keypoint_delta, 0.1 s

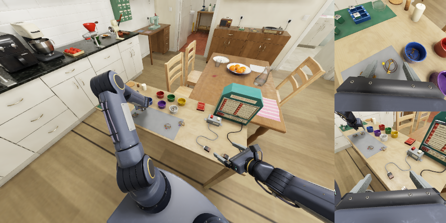R 293 545 231, -31 59 74, 90 -6 43, 110. L -219 663 656, -30 75 59, 89 0 45, 73. Camera 1515, 0 74 67, 100 0 0

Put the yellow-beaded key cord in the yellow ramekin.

R500500500500500500500500500 L500506498493500499496500494
